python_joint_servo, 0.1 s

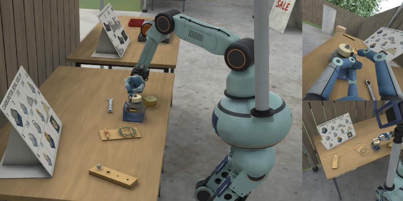R joints 31 65 83 63 105 -61, 434 -43 102, 0 100 0, 99 0 -17, 16, tips 0 17 123, 20 11 146, -7 4 147. Torso joints 277. Base. Camera 198 1832 852, 7 -92 -38, -99 -10 4
arm.servo_j([0.545, 1.141, 1.457, 1.093, 1.840, -1.059])
arm.gripper.move(0.016)
arm.move_thumb(0.000, 0.017, 0.123)
arm.move_index(0.020, 0.011, 0.146)
arm.move_middle(-0.007, 0.004, 0.147)
torso.move(0.277)
base.move(0.000, 0.000, 0.000)

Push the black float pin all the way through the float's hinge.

arm.servo_j([0.544, 1.140, 1.456, 1.094, 1.840, -1.058])
arm.gripper.move(0.023)
arm.move_thumb(0.000, 0.017, 0.122)
arm.move_index(0.019, 0.011, 0.146)
arm.move_middle(-0.017, 0.011, 0.151)
